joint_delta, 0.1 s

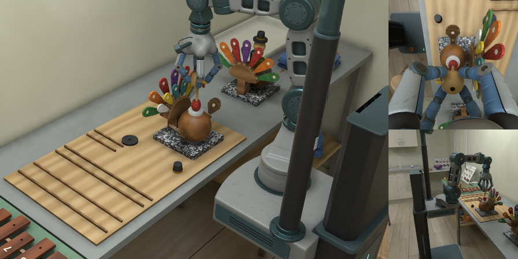R joints 72 -86 5 100 5 76 54, 445 -85 250, 0 -2 -100, 71 -70 1, 38, tips 0 -29 157, 28 0 157, 0 28 157, -29 0 157. Torso joints 578. Base. Camera -515 1151 1114, 51 -66 -56, -76 -64 6

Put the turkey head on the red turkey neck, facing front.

R509494516538486446511485t500512496i483500493m500481492r518500493
